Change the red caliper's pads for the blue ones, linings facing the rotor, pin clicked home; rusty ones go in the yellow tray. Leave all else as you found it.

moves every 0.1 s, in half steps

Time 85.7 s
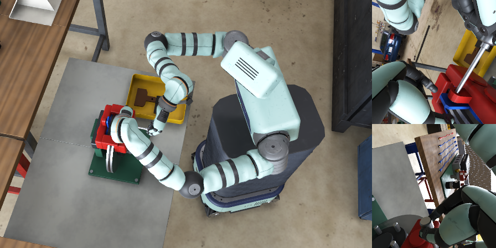C564 R492832404451587509481500402004t513528604i513553605m505537553e498820487 L467826408465593512478504403025t513487605i513435605m505464562e529822350

R481496506500500500500t501508498i501492498 L499448475
R489498503t501500500i500499500 L493458450
R496498501t500499500i500501500 L489466430
Rt500499500i500502500 L488472424
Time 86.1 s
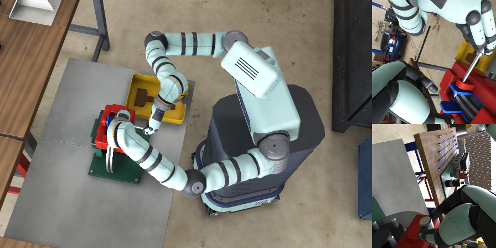C564 R489832404451587509481500402007t513526605i513554605m505537553e498821489 L465817398465593512478504403025t513487605i513435605m505464562e530815349

Rt499498500i500502500 L489478435
Rt499498500i500503500 L492482452
Rt499496500i500503500 L496488474
Rt500496500i500502500m500500503 L502492491
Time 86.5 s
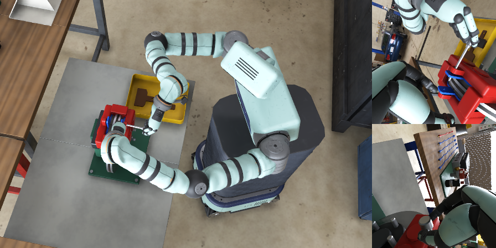C564 R489832404451587509481500402011t513524605i513557605m505537553e498821489 L463814387465593512478504403025t513487605i513435605m505464562e531811347

Rm500500505
Rm500500505
Rm500500505 L502498501
R506498500m500500504
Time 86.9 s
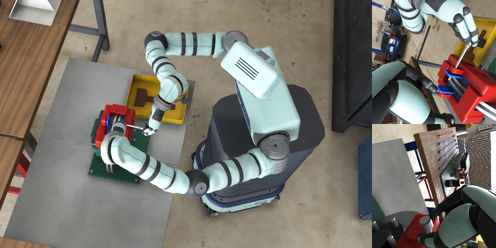C564 R489832404451587509481500402014t513521605i513558605m505537559e498821489 L463814386465593512478504403025t513487605i513435605m505464562e531811347

R514498498
R520498496m500500502
R520498498
R518498499t500506500i500495500e500506494
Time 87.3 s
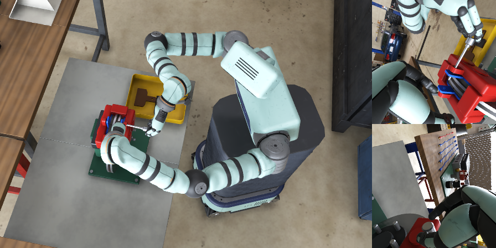C564 R491832404451587509481500402014t513521605i513558605m505536562e498820488 L463814386465593512478504403025t513487605i513435605m505464562e531811347

R514498498e500508492
Ri500495500
R504496501t500505500i500494500
Rt500505500i501495500
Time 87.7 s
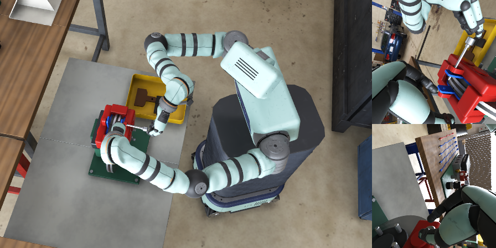C564 R493833403451587509481500402006t513527605i513553606m505536562e498820487 L463814386465593512478504403025t513487605i513435605m505464562e531811347

Rt500505500i501494500
Rt500505500i501494500
Rt500505500i501494500
R497498503t500505500i501495499
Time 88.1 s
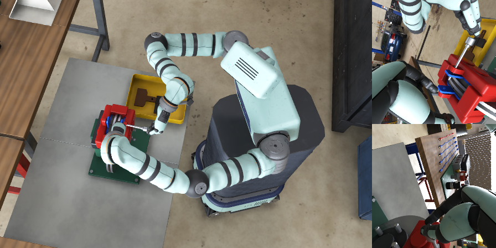C564 R493833403451587509481500402000t513533605i514546606m505536562e498820487 L463814386465593512478504403025t513487605i513435605m505464562e531811347

R487498504t500505498i500494498
R481496506t501516494i502484493m500500498
R479496506t501517493i503483493m500500497
R473500506t503529485i505474485
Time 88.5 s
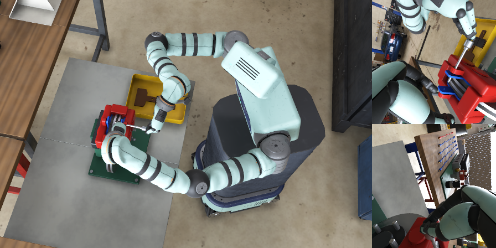C564 R490832404451587509482500402000t515534605i516541605m505536560e498821488 L464813386465593512478504403025t513487605i513435605m505464562e531811347

R466500506t503533481i506470480m500500497
R463498509i506471480m500500497
R463498509i506472481
R469500509m500500497
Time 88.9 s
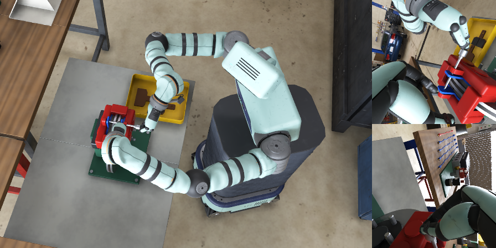C564 R486832405451587509482500402000t514533605i515539604m505537557e498823489 L464813386465593512478504403025t513487605i513435605m505464562e531811348

Rt503534480
Rm500500498
Rm500500498
Rm500501498
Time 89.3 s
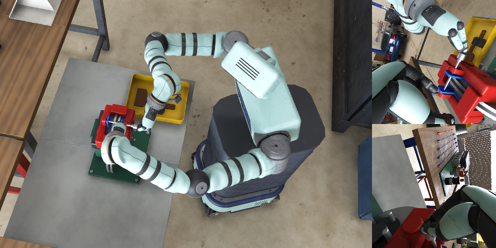C564 R483832405451587509482500402000t514533605i515539604m505537554e498824490 L463814386465593512478504403025t513487605i513435605m505464562e531811348

R489498503
R477498507
R469498507
R467500508
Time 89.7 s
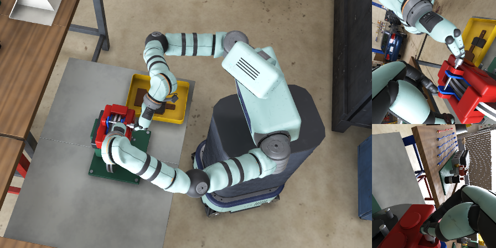C564 R480832406451587509482500402000t514533605i515539604m505538553e498824490 L463813386465593512478504403025t513487605i513435605m505464562e531811348

R473500508
R483498505
hold
R483500507501502502500
hold
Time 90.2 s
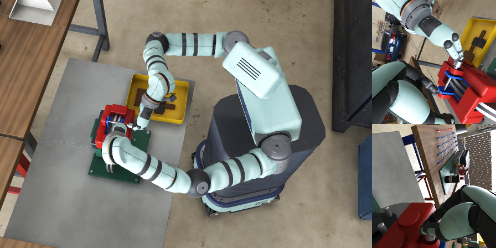C564 R479832406452587509482500402000t515533605i515538604m505538553e498825491 L464813386465593512478504403025t513487605i513435605m505464562e531811348

R491498505 L498498494t500505500i500495500
R505498503 L498498480
R518494503t502530484i504477485 L500496466
R531484507t500509495i500497497m500499504e500492500 L504492459i500498500
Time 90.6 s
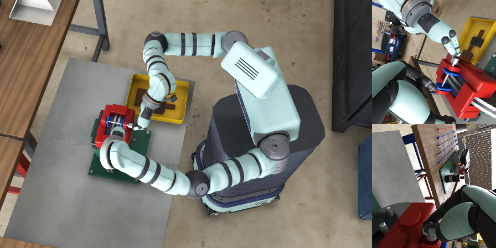C564 R480833406451587509481500402000t512534605i515539604m505538553e497824491 L463814382465593512478504403032t512491605i513430605m505464562e531810346

R539470519t501483500i498523502m500500505e501484510 L509490455
R542456535t503473501i498531502m500498507 L511490455
R539446547i498527501m500500505 L509492460
R537444552i500515499m500500504 L504496465
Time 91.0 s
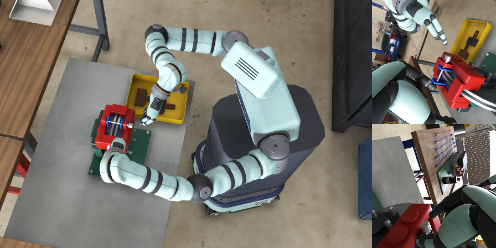C564 R488824413450586509481500402025t512514605i513565606m505536560e498817496 L464812372465593512478504403033t513492605i513430606m505464562e533808343

R537444552i500505499 L503498476
R534446550 L503496491
R530454543 L504496499
R524466530
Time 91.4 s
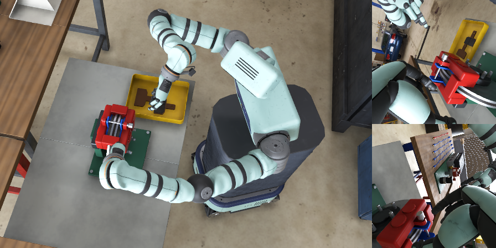C564 R494814422450586509481499402033t512508605i513570605m505537562e501806505 L464812368465593512478504403033t513492605i513430606m505464562e534807342

R514478519
hold
R502496501
hold
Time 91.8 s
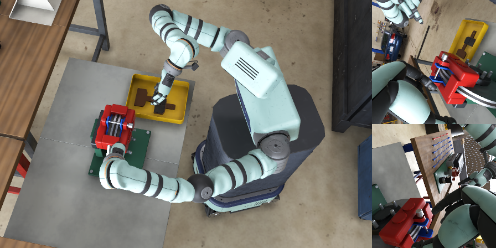C564 R496811426451587509481500402033t512508605i513570605m505537562e502804507 L464812368465593512478504403033t513492605i513430606m505464562e534807342

hold
hold
hold
hold
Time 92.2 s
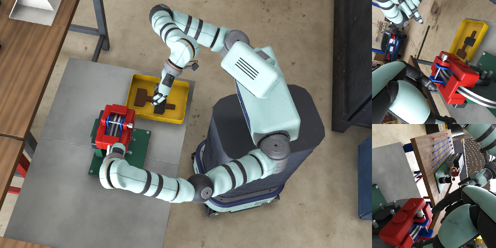C564 R496811426451587509481500402033t512508605i513570605m505537562e502804507 L464812368465593512478504403033t513492605i513430606m505464562e534807342

hold
hold
hold
hold
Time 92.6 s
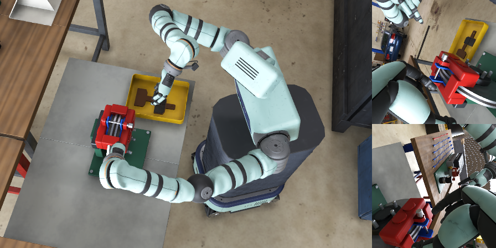C564 R496811426451587509481500402033t512508605i513570605m505537562e502804507 L464812368465593512478504403033t513492605i513430606m505464562e534807342

done
